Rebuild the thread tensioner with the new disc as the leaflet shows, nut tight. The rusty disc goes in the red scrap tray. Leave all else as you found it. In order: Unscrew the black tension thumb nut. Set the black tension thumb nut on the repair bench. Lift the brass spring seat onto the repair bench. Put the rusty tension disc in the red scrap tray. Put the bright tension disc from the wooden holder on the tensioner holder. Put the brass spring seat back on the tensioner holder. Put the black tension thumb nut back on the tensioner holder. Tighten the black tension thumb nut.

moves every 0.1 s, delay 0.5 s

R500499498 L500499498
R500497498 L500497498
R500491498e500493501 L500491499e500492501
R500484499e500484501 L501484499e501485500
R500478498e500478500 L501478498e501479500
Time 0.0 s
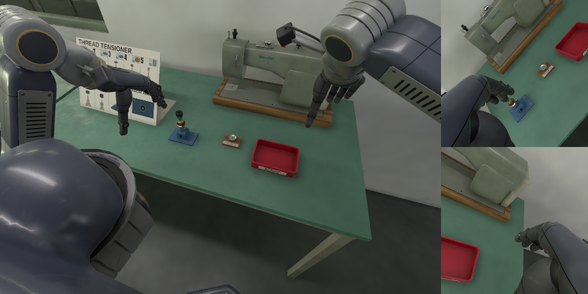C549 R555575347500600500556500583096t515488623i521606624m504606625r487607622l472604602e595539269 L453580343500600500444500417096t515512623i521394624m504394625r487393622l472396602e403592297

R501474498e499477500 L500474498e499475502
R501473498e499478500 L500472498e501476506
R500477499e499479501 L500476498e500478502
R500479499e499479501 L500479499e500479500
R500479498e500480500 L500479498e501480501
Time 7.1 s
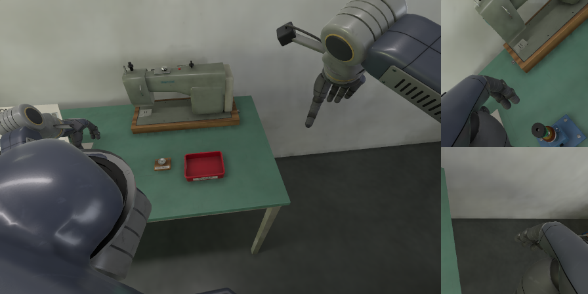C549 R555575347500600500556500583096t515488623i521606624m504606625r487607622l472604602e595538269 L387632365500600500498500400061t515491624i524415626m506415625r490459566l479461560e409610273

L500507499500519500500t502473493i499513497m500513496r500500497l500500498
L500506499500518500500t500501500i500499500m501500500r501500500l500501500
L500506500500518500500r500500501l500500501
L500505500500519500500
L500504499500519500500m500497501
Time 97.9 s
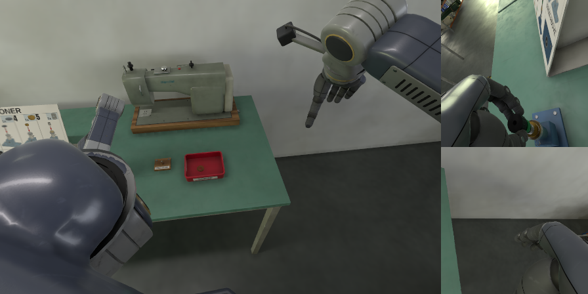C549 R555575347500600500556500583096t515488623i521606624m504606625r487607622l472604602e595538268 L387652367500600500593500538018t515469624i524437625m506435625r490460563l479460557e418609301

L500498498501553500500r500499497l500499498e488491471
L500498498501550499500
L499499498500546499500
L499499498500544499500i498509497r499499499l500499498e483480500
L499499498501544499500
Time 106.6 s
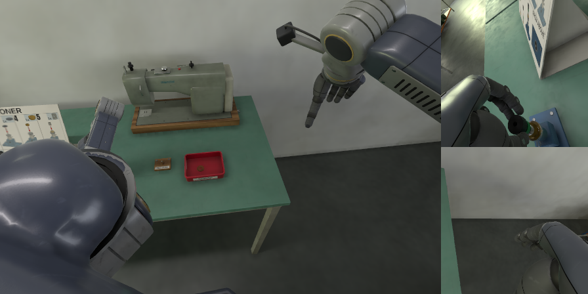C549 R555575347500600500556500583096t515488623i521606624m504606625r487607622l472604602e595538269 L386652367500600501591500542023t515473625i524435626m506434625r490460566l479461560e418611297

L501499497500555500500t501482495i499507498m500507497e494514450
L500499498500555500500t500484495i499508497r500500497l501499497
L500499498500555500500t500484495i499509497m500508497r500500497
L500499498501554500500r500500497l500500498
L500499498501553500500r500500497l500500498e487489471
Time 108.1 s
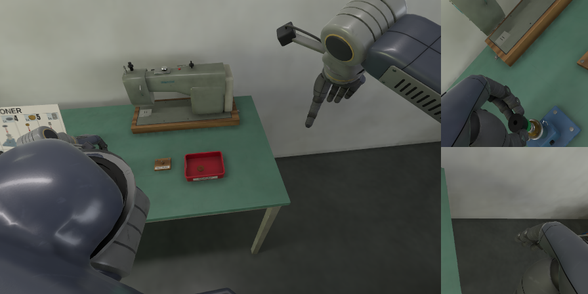C549 R555575347500600500556500583096t515488623i521606624m504606625r487607622l472604602e595538269 L386652367500600499482499402018t516469624i524437625m506436625r491459558l479459552e404604268

L500498499501520500500t499500500i500501500m500501500r500500501
L500499499500497500500t499502500i500499500m500499500r500501501e505508501
L500499498499474501500t499502500i500497500m500497500e502524471
L500500497499458501500t499503500i500496500m500496500
L500499497500450500500t500503500m500496500
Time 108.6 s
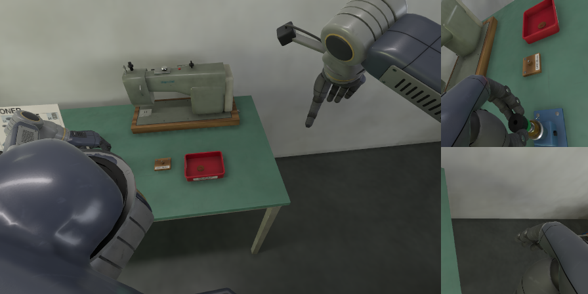C549 R555575347500600500556500583096t515488623i521606624m504606625r487607622l472604602e595538269 L386652367500600500413500450018t516469624i524437625m506436625r490458556l478458551e400591290

L501499498501447500500i500498500
L502499500501448500500m500499500e520528466
L502499500501450500500
L502498500500450500500t500501500r500500503l500500503e522522488
L501498500500450500500i499499500r500501504l500501503
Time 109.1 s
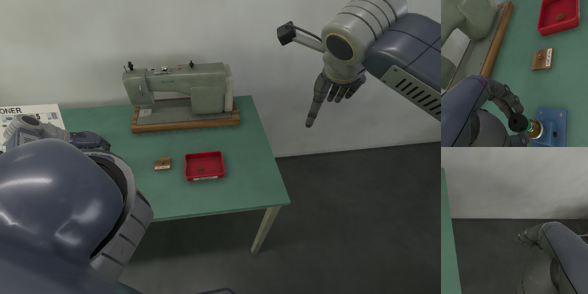C549 R555575347500600500556500583096t515488623i521606624m504606625r487607622l472604602e595538269 L386652366499600499435499424025t516473624i524433625m506432625r490459557l478458551e403599285

L501499499500450500500t499501500l501502506
L501500499500449500500t499501500m500499500r500502503l500501503e519514519
L500500499500447500500r500501503
L501500499499446500500l500500502
L500500499499445501500r500500502
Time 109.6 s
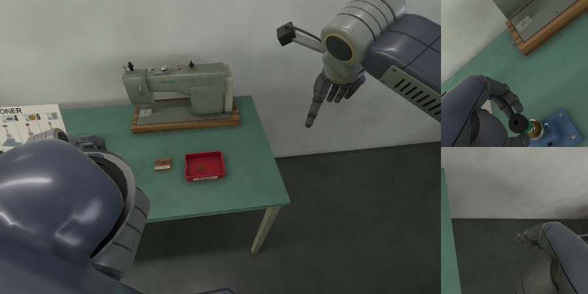C549 R555575347500600500556500583096t515488623i521606624m504606625r487607622l472604602e595538269 L386652367500600499526499404029t516475624i524431625m506431625r490459559l478459552e413613268

L501500499499445500500r500499503l501501503e494483548
L501500499499445500500t500492500i500509500m500509500e487472551
L500498498498445500500t500499500i500501500m500501500
L500497498498456500500t501493499i500503499m500503499r500499499l500500499
L502498499499474500500t500501500i500505500m500505500r500499500l500500501
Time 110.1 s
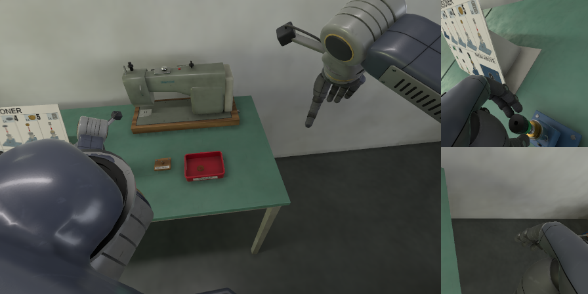C549 R555575347500600500556500583096t515488623i521606624m504606625r487607622l472604602e594538269 L386652367501600501595500468031t515476624i523430625m506430625r490461564l478460557e421619279

L501499498499503500500i500504500m500504500r500500501
L500499497500533499500i500501500m500499500r500500501l500500501e495513471
L501499497500551499500t501494499i500500499m500501499r500500499l500500499
L501499498500555500500t501487497i499503499m500504498r500500497l501500497
L501500498500555500500t502482495i499507498m499507497
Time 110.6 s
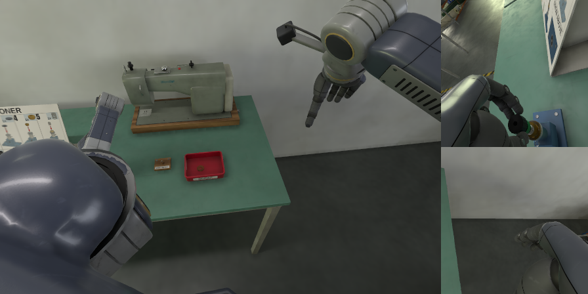C549 R555575347500600500556500583096t515488623i521606624m504606625r487607622l472604602e595538268 L386652367500600500583500555023t515472624i524434625m506434625r490460565l479461559e419608303

L501500498500555500500t500485496r500500497l501499497
L500499498500555500500t500485496i499509498m500507498r500500497e494502459
L500499498500554500500t499486496r500500497l500500498
L500499498501551499500r500500497l500500498
L500500498501547499500r500500497l500500498
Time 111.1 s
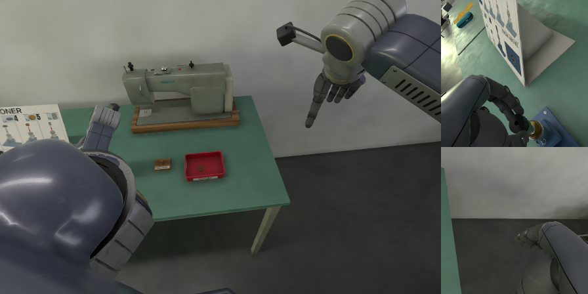C549 R555575347500600500556500583096t515488623i521606624m504606625r487607622l472604602e595538269 L386652367500600500599500487019t516470624i524436625m506436625r490460564l479461558e416613288

L499500498500545499500e482480495
L499500498500544499500r500499497l500499498
L499500498500544499500
L499500499500546499500
L499500499500548499500r499499499l500499499
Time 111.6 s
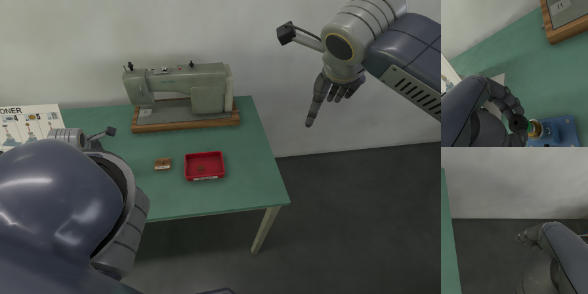C549 R555575347500600500556500583096t515488623i521606624m504606625r487607622l472604602e595538269 L387652367500600500543500410018t515469624i524437625m506436625r490460560l479460555e412612267

L499500499500549499500
L499500499500547500500
L499499499500544500500r500499499l500500499e504479558
L499499499500530499500
L500499499499512499500
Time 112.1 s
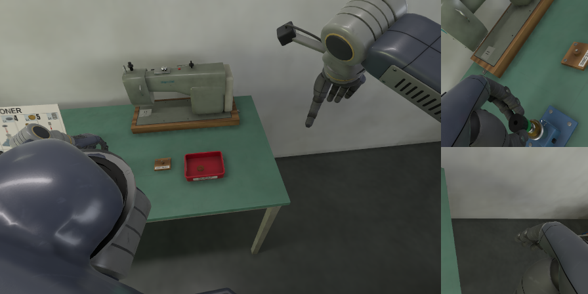C549 R555575347500600500556500583096t515488623i521606624m504606625r487607622l472604602e595538269 L386652367499600500460499408018t515469624i524437625m506436625r490459557l479459552e402601271

hold
hold
L500499499500502500500t499488496i499507497e505503507
L500499499500501500500t499495499i499503499m500503499e506506506
L500499499499484500500t500501500i500499500m500499500
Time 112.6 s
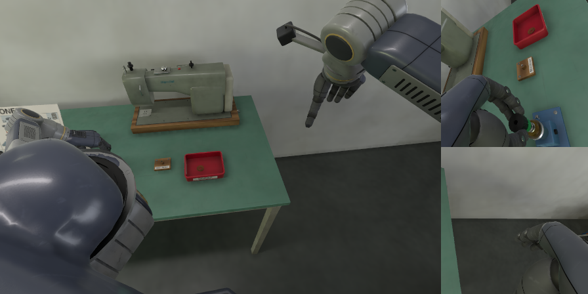C549 R555575347500600500556500583096t515488623i521606624m504606625r487607622l472604602e594538268 L386652367500600501410500457018t516469624i524437626m506436625r490457556l478458551e401590294

L500499498499465500500t500502500i500498500m500498500
L500499498500453501500t500503500i500497500m500497500
L501499498501448500500t500504500i500496500m500496500e514535451
L501499498501447500500i499496500m500496500r500500503l500501503
L502499499501449500500t500503500m500498500r500501504e521527471
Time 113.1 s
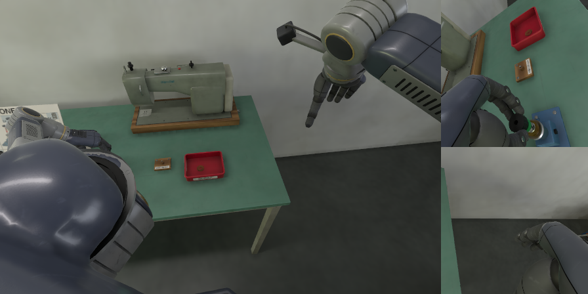C549 R555575347500600500556500583096t515488623i521606624m504606625r487607622l472604602e595538269 L386652367500600500410500456019t516470624i524436625m507436625r490457556l478458551e402591297

L503498500501450500500r500502507l501502506
L502498500501450500500l501500504e522521493
L501499500500450500500r500500504l500500503
L501499499500449500500t499501500i500501500r500500502l500500502e520516515
L500499499500448500500r500500502
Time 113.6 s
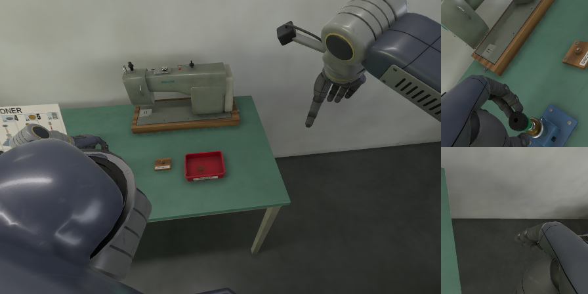C549 R555575347500600500556500583096t515488623i521606624m504606625r487607622l472604602e595538269 L386652366500600499480499402029t516474624i524430625m507430625r490458557l478459552e407607273

L501500499499447500500
L501500499499446500500r500500502l501500501
L500500499499445500500
L501500499498445500500t500496500i500505500m500505500l501501501e490476550
L500499499498445500500t500489500i500511500m500511500e490470553
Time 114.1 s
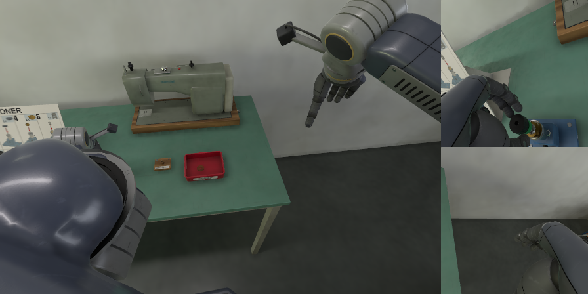C549 R555575347500600500556500583096t515488623i521606624m504606625r487607622l472604602e595538269 L387651367501600501568500426031t515476624i523430625m507430625r490459564l478460558e419618271

L499498498499448500500t500494500i500506500m500505500
L502498498499465500500t501496499i500501499m500501499r500500499
L502499498499488500500t502489497i499502498m499503497r500500497l500500498
L501499498499519500500t503485495i499506497m499508496
L500498497500543500500r500500497l501500497
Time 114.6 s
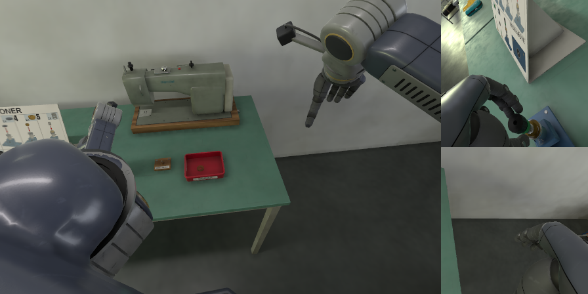C549 R555575347500600500556500583096t515488623i521606624m504606625r487607622l472604602e594538269 L386652367500600501598500519027t515475624i524433626m507433625r490459566l479461559e419614291

L500498497500553500500t501486496i499508498m500509497r500500497e493517451
L500498498500555500500r500500497l501499497
L500498498500556500500t498486496m500507498r500500497
L501499498500556500500r500500497l500500498
L500499498500555500500l500500498
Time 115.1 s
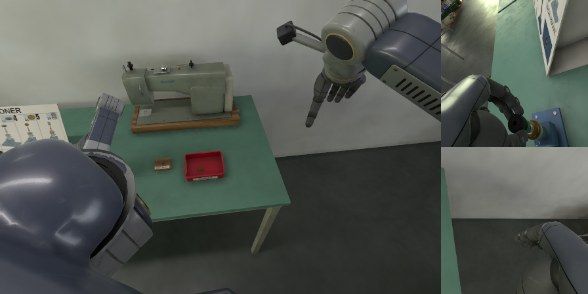C549 R555575347500600500556500583096t515488623i521606624m504606625r487607622l472604602e595538268 L386652367500600500593500538019t516470624i523437625m506435625r490459564l479461558e418609301

L500498498501553500500r500499497l500500498e487491470
L500499497501549500500
L499499497500546499500e482481490
L499499498500545499500t498486496m500508497r499499499l500499499
L498499498500544499500
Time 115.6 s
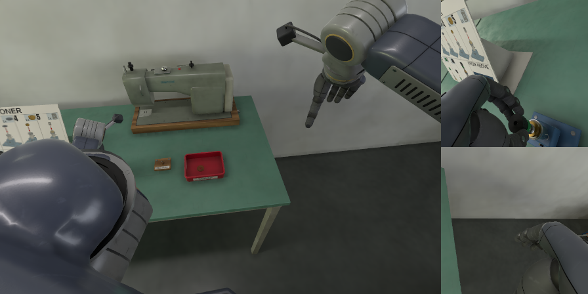C549 R555575347500600500556500583096t515488623i521606624m504606625r487607622l472604602e595538269 L387652367500600499580499439018t516470624i524437625m506436625r490460560l479461554e415615275

L498499498500544499500
L498499498501547499500r500499499l500499499e489483531
L498499499501549499500
L498499499500548500500
L498499500500546500500
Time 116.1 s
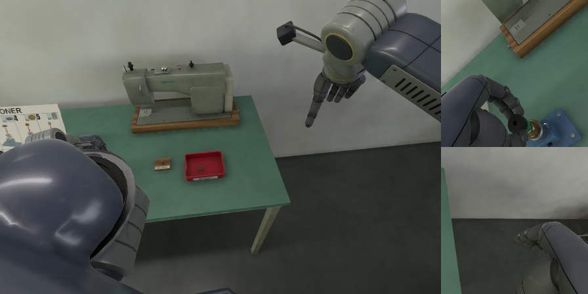C549 R555575347500600500556500583096t515488623i521606624m504606625r487607622l472604602e595538269 L387652367500600499502499400018t516470624i524437625m506436625r490458557l479460552e407606266

L498498500500539500500t499492498i499504499m500505498e507481554
L499498500501524499500t500499500i500501500m500501500
L500499499500503499500t500502500i500499500m500499500e506504509
L500499499499478500500t499503500i500498500m500498500e502520477
L500499498500461500500t499503500i500497500m500496500
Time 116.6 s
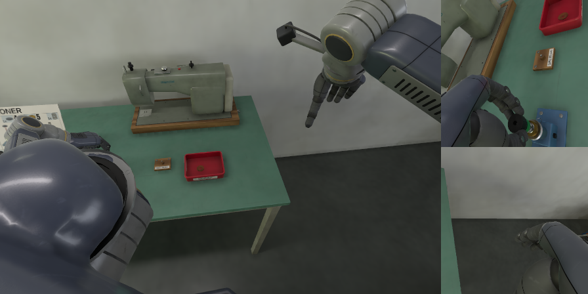C549 R555575347500600500556500583096t515488623i521606624m504606625r487607622l472604602e595538269 L386652367499600499424499435018t515469624i524437625m506436625r490457556l478459551e400595283

L500498498500452500500t499504500i500497500m500496500
L501498498500447500500e515532455
L502498499501447500500i499499500
L503498500501450500500e521526474
L502498500500451500500
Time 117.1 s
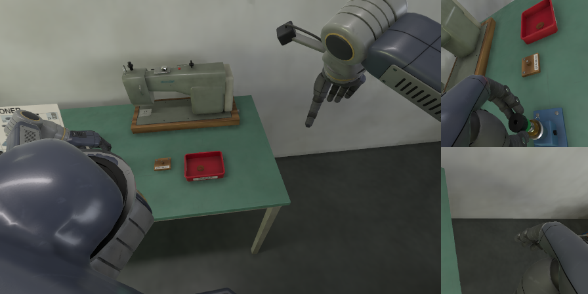C549 R555575347500600500556500583096t515488623i521606624m504606625r487607622l472604602e595538268 L386652366500600499420499440023t516472624i524434625m506434625r490457556l478459551e402594291

L501499500500450500500r500500503l500501504e522520496
L501499500500450500500r500501504l500501503
L501499499500449500500t500501500i500499500r500502507l501502506
L500499499500447501500l500500503e515510527
L501500499499446501500r500499503l500500503
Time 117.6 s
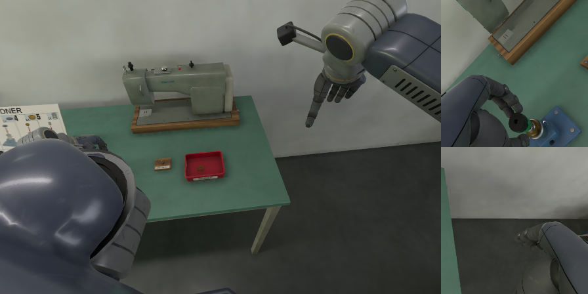C549 R555575347500600500556500583096t515488623i521606624m504606625r487607622l472604602e595538269 L386652367500600499504499400030t515475624i523431626m506430626r490457556l478459551e410610270

L501500499499445500500r500500502l500500502
L500500499499445500500r500500502e495484548
L501500499499445500500t500493500i500508500m500508500r500501502l501501502e487472550
L500499499499445500500t500496500i500505500m500504500
L500497498498453500500t501494499i500504499m500504499
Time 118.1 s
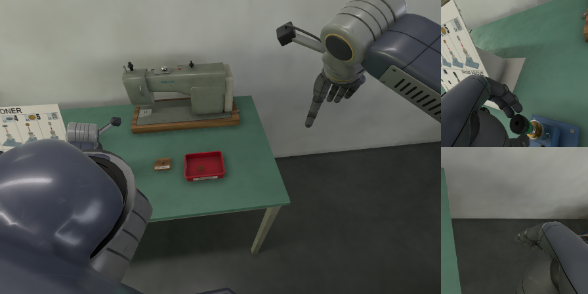C549 R555575347500600500556500583096t515488623i521606624m504606625r487607622l472604602e595538269 L386651367500600501584500446031t515476624i523430626m506430626r490459563l478460557e421619274

L502498498498471500500t500501500i500506500m500506500
L501498498499497500500i500505500m500505500
L500498498500527499500t500498500i500501500m500502499
L501499498500548499500t501490498i499502498m499503497r500500498l500499498
L502499498500555500500t502484495i499505497m499506496r500500497l500500497e493518450
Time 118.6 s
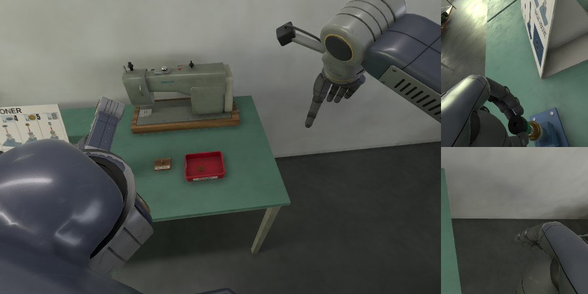C549 R555575347500600500556500583096t515488623i521606624m504606625r487607622l472604602e595538269 L386652367500600501590500543023t515473624i523436626m506435626r490460566l479461559e418611298

L501499498500556500500t501484495i499507497l501500497
L501499498500556500500t500485496i499509498m500508498r500500497l501499498
L501499498500555500500t499486496m500508497r500500497l501499498
L500499498501554500500l500500498
L500499498501552499500i499509497r500500497l500500498e487488473
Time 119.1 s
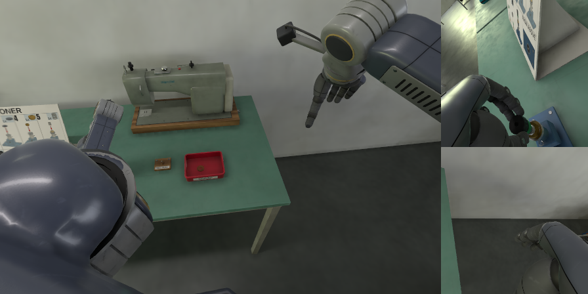C549 R555575347500600500556500583096t515488623i521606624m504606625r487607622l472604602e595538268 L386652367500600500599500512020t516471624i523437625m506436625r490460565l479461558e417611294

L500499498500548499500
L500500498500545500500m500508497r500499497l500499498
L499499497500544500500e483481502
L499499497500544499500
L499499498500546499500r499499499l500499499
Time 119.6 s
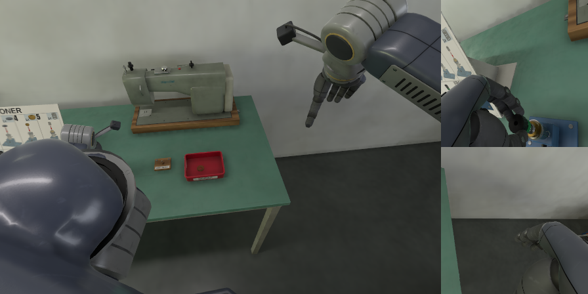C549 R555575347500600500556500583096t515488623i521606624m504606625r487607622l472604602e595538269 L387652367500600499561500421018t515470624i524437625m506437625r490460560l479460555e413613270

L498499498500548499500
L498499498500549499500
L498499499500548499500r500499499l500500499
L498499499500545499500e503477558
L499498499500533499500
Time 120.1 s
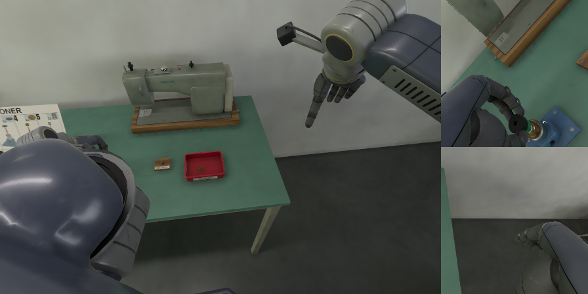C549 R555575347500600500556500583096t515488623i521606624m504606625r487607622l472604602e595538269 L386652367499600499481499402018t515470624i524438625m506437625r490459557l479459552e404604267

L500498499500515500500e506494524
hold
hold
L499498499500500500500m500507497
L499498499500502500500t500494499i499504499m500503499
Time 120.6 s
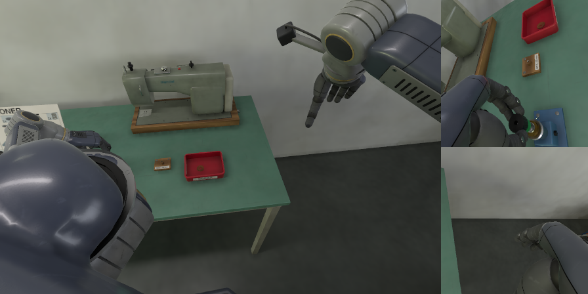C549 R555575347500600500556500583096t515488623i521606624m504606625r487607622l472604602e595538269 L386652367500600500413500451018t515470624i524437625m506437625r490458556l478458551e400592290

L500499499500501500500t500501500i500499500m500499500e503502506
L500499499500484500500t500502500i500498500m500499500e502517484
L500499498500465500500t500503500i500497500m500498500
L500499497500453500500t500503500i500497500m500496500
L501499498500448500500i500497500
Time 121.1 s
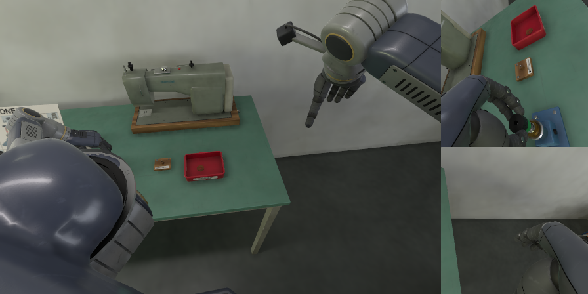C549 R555575347500600500556500583096t515488623i521606624m504606625r487607622l472604602e595538269 L386652367500600500409500458018t515470624i524437625m506437625r490457556l478459551e401590296

L502498499501447500500m500498500e518530461
L502498500501449500500m500499500
L502498500501451499500i500499500m500499500e521523483
L502498500501452499500t500501500r500502503l500501501
L501499499500452500500i499499500m500499500r500502506l501502505e522519503
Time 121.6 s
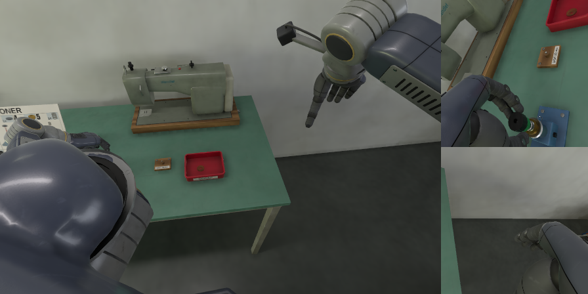C549 R555575347500600500556500583096t515488623i521606624m504606625r487607622l472604602e595538269 L386652366499600499444499417026t515474624i525432625m506432625r490457556l478459551e404600282

L501499499500450500500t500502500r500501505
L501499499499448500500r500500503
L500500499499447501500r500500502l501501503
L500500499499446501500r500500502e506499540
L500500499499445500500r500500502l500501502
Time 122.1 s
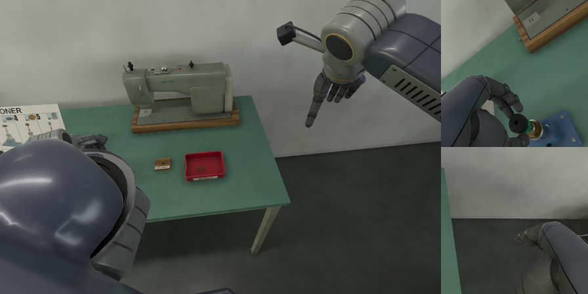C549 R555575347500600500556500583096t515488623i521606624m504606625r487607622l472604602e595538269 L386652367500600500534500406029t515475624i525431625m506431625r490459558l478459551e414614268

L501500500499445500500t500497501i500504500m500504500r500500503l500500502e490477550
L501499499499445500500t500490501i500511500m500511500e487469552
L500497498499447500500t500489500
L501498498499463500500t500496499i500502499m500502499
Lt502490496i499501498m500503497r500500498l500499498
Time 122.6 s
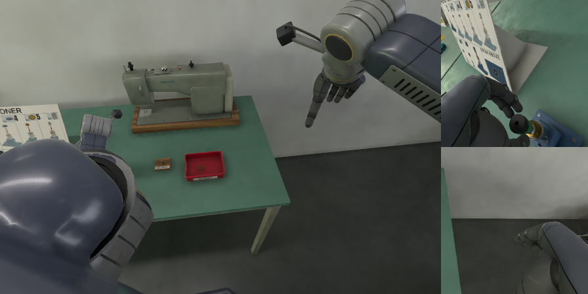C549 R555575347500600500556500583096t515488623i521606624m504606625r487607622l472604602e595538269 L386652367500600501597500476031t515476624i524430625m506430625r490459563l479462557e421619280

L501498498499516499500t503484494i499505497m500507495r500500497l501500497
L501498498499541499500l501499497e493515464
L500498497500553500500i499508498m500509497r500500497l501499497
L500498497500555500500t499488497i499507499m500508498r500500497
L500498498500555500500t499486496l500500498
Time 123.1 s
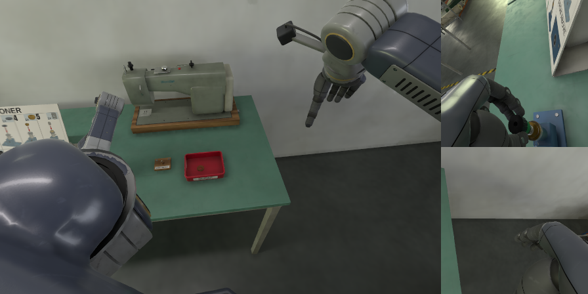C549 R555575347500600500556500583096t515488623i521606624m504606625r487607622l472604602e595538268 L386652367499600501583500557020t514472625i524437625m506435626r490459566l479461559e419608303

L500498498501555500500t498485496i498507498r500500497l500500498
L501498498501555500500l500500498e493498460
L500498498500553500500m499508497r500499497l500499498
L500499498500550499500
L499499497501546499500e482481489
